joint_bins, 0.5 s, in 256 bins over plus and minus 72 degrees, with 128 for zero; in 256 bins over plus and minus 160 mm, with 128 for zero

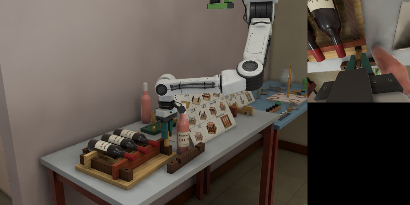R joints -117 55 93 86 -56 -84 24, 531 414 113, 1 0 -100, 9 -100 0, 21. Torso joints 601. Base. Camera -284 1385 619, 65 -71 -27, -74 -67 -3

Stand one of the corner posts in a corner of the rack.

128 128 128 128 128 128 128 91 128 128 128 128
